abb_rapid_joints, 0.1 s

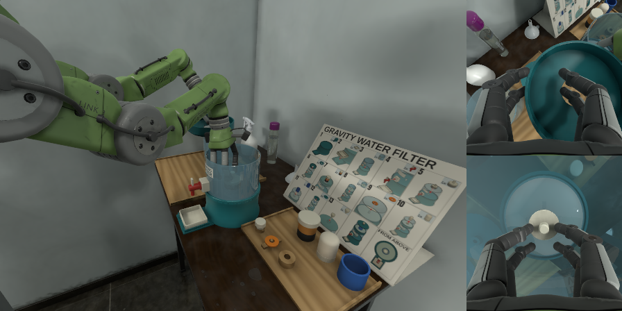R joints -28 9 37 56 127 126 -50, 524 -7 140, 7 -13 -99, -85 -52 0, 31, tips 18 -24 146, 18 24 147, -18 23 146, -18 -24 146. L joints 14 10 43 57 76 -118 66, 635 182 259, 32 -52 -79, -85 -52 0, 45, tips 18 30 147, 18 -30 147, -18 -34 147, -18 36 147. Torso joints 786. Base. Camera 160 -473 471, 58 70 -42, 77 -64 1
T_ROB_R: MoveAbsJ [-27.7,8.8,36.7,56.1,126.8,126.0,-50.0], vmax, fine, tool0;
T_ROB_R: g_MoveTo 31.4;
T_ROB_R: Set_thumb [18.4,-23.9,146.2];
T_ROB_R: Set_index [18.4,23.5,146.6];
T_ROB_R: Set_middle [-18.4,23.5,146.5];
T_ROB_R: Set_ring [-18.4,-23.8,146.4];
T_ROB_L: MoveAbsJ [13.7,10.1,43.2,57.3,75.6,-117.7,65.6], vmax, fine, tool0;
T_ROB_L: g_MoveTo 44.6;
T_ROB_L: Set_thumb [18.5,30.3,146.9];
T_ROB_L: Set_index [18.4,-30.4,147.3];
T_ROB_L: Set_middle [-18.4,-34.4,146.9];
T_ROB_L: Set_ring [-18.4,36.0,147.3];
Set_torso [786.3];
Set_base [0.0,0.0,0.0];

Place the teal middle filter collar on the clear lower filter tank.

T_ROB_R: MoveAbsJ [-27.6,7.8,40.1,56.3,124.1,130.2,-53.1], vmax, fine, tool0;
T_ROB_R: g_MoveTo 31.5;
T_ROB_R: Set_thumb [18.4,-24.0,146.2];
T_ROB_R: Set_index [18.4,23.0,146.7];
T_ROB_R: Set_middle [-18.4,23.8,146.6];
T_ROB_R: Set_ring [-18.4,-24.1,146.4];
T_ROB_L: MoveAbsJ [13.8,10.1,43.3,57.2,75.7,-117.9,65.7], vmax, fine, tool0;
T_ROB_L: g_MoveTo 30.1;
T_ROB_L: Set_thumb [18.5,30.5,147.0];
T_ROB_L: Set_index [18.4,-24.4,145.3];
T_ROB_L: Set_middle [-18.4,6.2,131.9];
T_ROB_L: Set_ring [-18.4,-6.3,132.1];
Set_base [0.1,-0.2,0.0];
